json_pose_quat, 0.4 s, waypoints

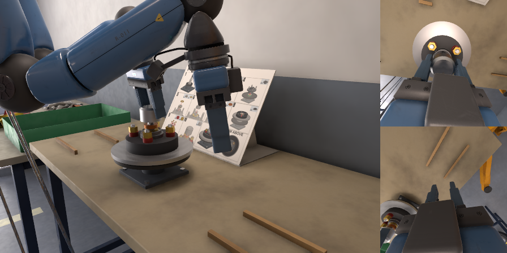R 457 -391 187, 15 -6 -99, -41 -91 -1, 31. L 420 -60 176, 20 7 -98, 34 -94 0, 57. Base. Camera 246 -814 341, 33 90 -26, 94 -35 -2
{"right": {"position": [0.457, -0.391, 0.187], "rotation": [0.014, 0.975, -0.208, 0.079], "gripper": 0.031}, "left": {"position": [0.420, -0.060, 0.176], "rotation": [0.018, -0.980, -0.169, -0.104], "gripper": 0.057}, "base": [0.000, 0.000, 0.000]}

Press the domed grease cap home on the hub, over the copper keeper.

{"left": {"position": [0.421, -0.061, 0.169], "rotation": [0.017, -0.980, -0.169, -0.104], "gripper": 0.047}}
